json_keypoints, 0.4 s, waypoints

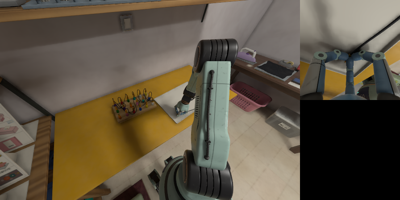R 285 -289 6, 1 12 -99, -100 5 0, 1, tips 0 -13 132, 10 7 133, -1 0 127. Base. Head -34 49. Camera 38 166 713, 55 -37 -75, -56 -83 0
{"arm": {"points": [283.8, -303.7, 125.5, 295.5, -289.4, 6.4, 274.1, -288.2, 6.4], "thumb": [0.0, -12.9, 132.4], "index": [9.6, 7.0, 132.9], "middle": [-1.4, 0.4, 127.0]}, "base": [0.0, 0.0, 0.000], "head": [-0.594, 0.852]}

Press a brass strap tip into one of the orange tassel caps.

{"arm": {"points": [284.0, -303.8, 125.5, 297.8, -289.5, 6.4, 271.8, -288.1, 6.4], "thumb": [0.0, -16.0, 132.4], "index": [12.4, 9.1, 133.2], "middle": [-4.2, 2.3, 127.3]}, "base": [-0.1, 0.1, 0.000], "head": [-0.593, 0.851]}
